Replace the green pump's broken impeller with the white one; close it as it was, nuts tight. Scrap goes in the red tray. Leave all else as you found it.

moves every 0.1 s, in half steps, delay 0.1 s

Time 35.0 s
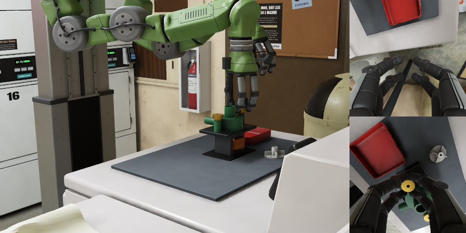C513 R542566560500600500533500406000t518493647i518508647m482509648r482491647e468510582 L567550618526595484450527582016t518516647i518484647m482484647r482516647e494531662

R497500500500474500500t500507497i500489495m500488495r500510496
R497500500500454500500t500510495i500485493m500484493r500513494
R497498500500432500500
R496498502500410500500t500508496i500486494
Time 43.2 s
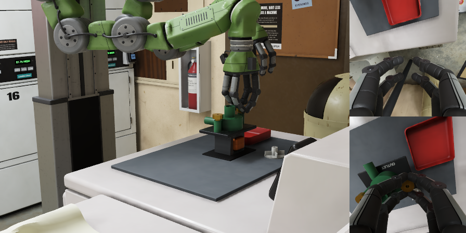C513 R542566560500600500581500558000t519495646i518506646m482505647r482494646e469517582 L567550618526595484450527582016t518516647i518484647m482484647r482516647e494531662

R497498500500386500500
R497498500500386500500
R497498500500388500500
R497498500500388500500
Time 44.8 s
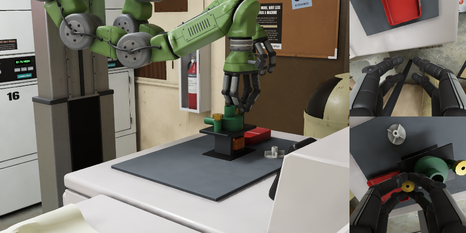C513 R542566560500600499414499449000t519495646i518506647m482505647r482494646e472528581 L567550618526595484450527582016t518516647i518484647m482484647r482516647e494531662

hold
hold
R499496502t499505497i500489494m500489494r500510495
R499492502t499497499i500500498m500501498r500500499
R499484502t499492501i500508500m500509500r500493501
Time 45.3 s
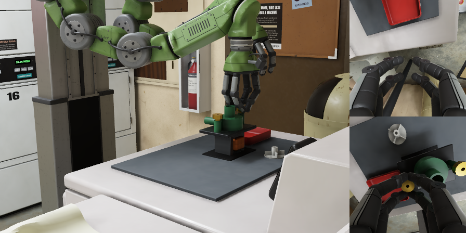C513 R542566560500600499414499449000t519494646i518506646m482505647r482494646e472528581 L567550618526595484450527582016t518516647i518484647m482484647r482516647e494531662

R497478500501504498500t500492501i500509500m500509500r500492501
R496480502500528500500t500494501i500508501m500507500r500493501
R494490501500556500500i500504500
R496494499500584500500i500501500m500501500e497476500 Le501502498
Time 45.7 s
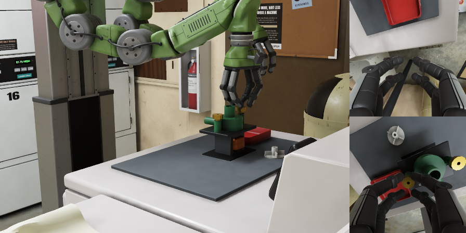C513 R542562560500600499408499460013t519486647i518514646m482514646r482486647e472526581 L567550618526595484450527582016t518516647i518484647m482484647r482516647e494531662

R496498499500602500500
R497498500500610500500
R497502500500612500500
R497498500500614500500
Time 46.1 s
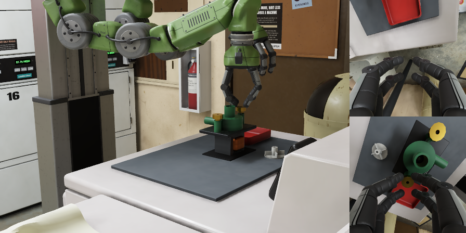C513 R542562560499600500405499531014t519485647i518515646m482515646r482485647e471522581 L567550618526595484450527582016t518516647i518484647m482484647r482516647e494531662

R497498500500614500500
R497498500500612500500
R496498499500612500500
R496498499500612500500
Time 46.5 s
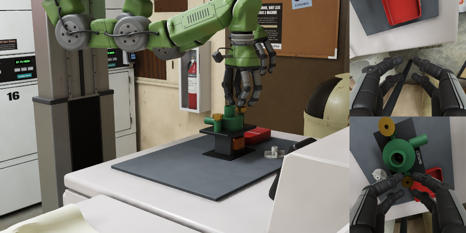C513 R542562560499600500458499591014t519485647i518515646m482515646r482485647e470517582 L567550618526595484450527582016t518516647i518484647m482484647r482516647e494531661

R497498500498612499500
R497498500498614499500
R497498500500612500500
R497498500501614498500
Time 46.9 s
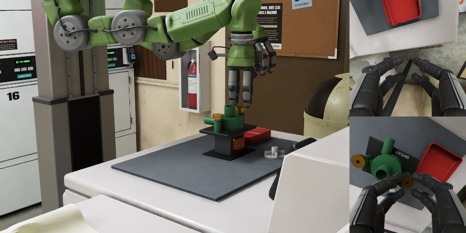C513 R542562560500600500537500593014t519485647i518515646m482515646r482485647e469513582 L567550618526595484450527582016t518516647i518484647m482484647r482516647e494531661

R497498500501614498500e498492499
R496500499500612500500
R496498499500612500500
R497496500500612500500e500494500
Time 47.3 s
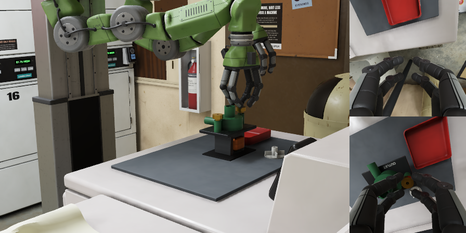C513 R542562560500600500593500538014t519485647i518515646m482515646r482485647e469510582 L567550618526595484450527582016t518516647i518484647m482484647r482516647e494532661

R497498500500614500500
R497498500500614500500
R497498500500612500500
R496504502500612500500
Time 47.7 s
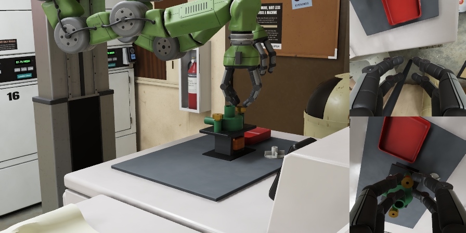C513 R542562560500600500591500458014t519485647i518515646m482515646r482485647e468507582 L567550618526595484450527582016t518516647i518484647m482484647r482516647e495532661

R496508499498608499500
R496514499498592499500
R497518500500570500500
R497512500500540500500
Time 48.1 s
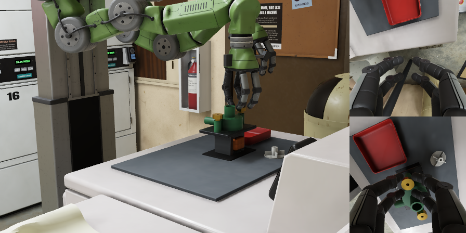C513 R542565560500600500542500409014t519485647i518515646m482515646r482485647e468503582 L567550618526595484450527582016t518516647i518484647m482484647r482516647e495532661

hold
hold
hold
R496498502501498498500t500503500i500498500m500498500r500503500e501508498
Rt500505500i500496500m500496500r500505500e501514498 Le504500498
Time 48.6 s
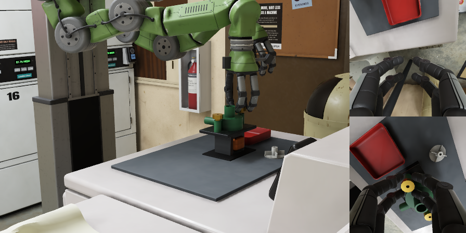C513 R542566560500600500531500405014t519485647i518515646m482515646r482485647e468504582 L567550618526595484450527582016t518516647i518484647m482484647r482516647e495532661

R497500500500496500500t500505500i500496500m500496500r500505500
R497498500500494500500t500505500i500496500m500495500r500505500
R497498500500492500500t500505500i500495500m500495500r500505500
R497498500500488500500t500505500m500495500r500506500
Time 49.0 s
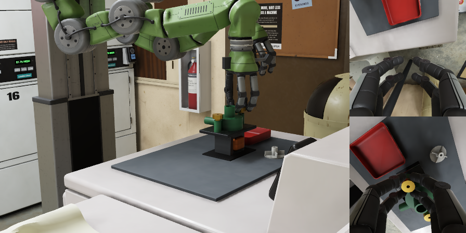C513 R542566560500600500533500406004t519491647i518511646m482511647r482490647e468506582 L567550618526595484450527582016t518516647i518484647m482484647r482516647e495532661

R497498500500482500500i500495500m500494500r500501500
R497498500500474500500t500501499i500498499m500497499r500503498
R497498500500454500500t500506497i500491496m500490495r500510495
R497498500500432500500t500510495i500485493m500485492r500517492
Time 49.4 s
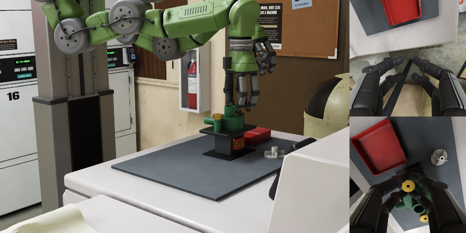C513 R542566560500600500545500411000t519494647i518508647m482508648r482492647e468506582 L567550618526595484450527582016t518516647i518484647m482484647r482516647e495532661

R498498503501410498500t500509496i500487494m500487494r500514494
R498498503501394498500m500488495
R499498502500388500500t499509496i500486494m500487494r500514494
R499498502500386500500t499510496i500485493m500485493r500515493
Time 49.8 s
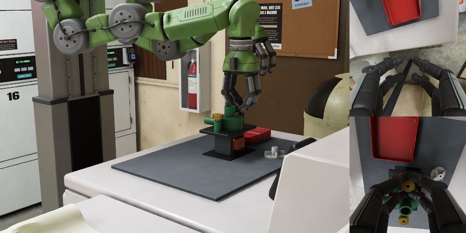C513 R542566560500600500588500452000t519496646i518507646m482507646r482495646e468509582 L567550618526595484450527582016t518516647i518484647m482484647r482516647e495532661

R498498503500386500500t499511495i500483492m500483492r500517492
R498498503500386500500
R498498503500386500500
R498498503500386500500
